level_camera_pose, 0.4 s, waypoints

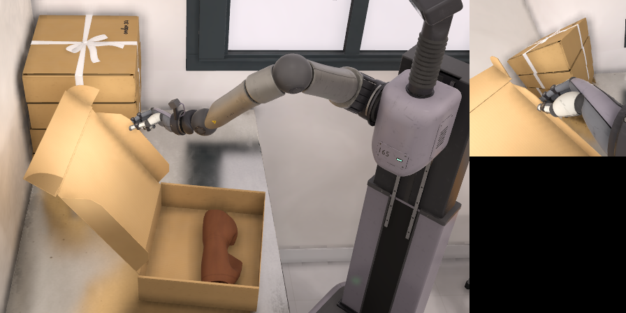R -211 1124 1484, -91 31 -29, -27 13 96, 0, tips 13 36 105, 20 47 105, 6 47 105, -8 34 51. Camera 1409, 3 63 77, 100 -5 0
R447781621409531471473513596000t500500500i500500500m500500500r500500500

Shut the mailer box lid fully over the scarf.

R463778619404501471471501596001t502515495i499495498m499491496r500500498
